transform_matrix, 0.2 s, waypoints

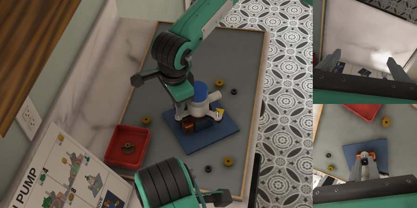R 601 -187 126, 0 0 -100, 53 -85 0, 16. L 574 184 210, 0 0 -100, 0 100 0, 110. Base. Camera 495 464 980, 15 -60 -78, -99 -11 -10
right matrix: 0.847 0.531 -0.005 0.601 0.531 -0.847 -0.001 -0.187 -0.004 -0.002 -1.000 0.126; gripper: 0.016
left matrix: -1.000 0.000 -0.002 0.574 0.000 1.000 0.000 0.184 0.002 0.000 -1.000 0.210; gripper: 0.110
base: 0.000 0.000 0.000

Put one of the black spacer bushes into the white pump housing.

right matrix: 0.838 0.546 -0.006 0.600 0.546 -0.838 -0.001 -0.187 -0.005 -0.003 -1.000 0.123; gripper: 0.000
left matrix: -1.000 0.000 -0.001 0.574 0.000 1.000 0.001 0.184 0.001 0.001 -1.000 0.210
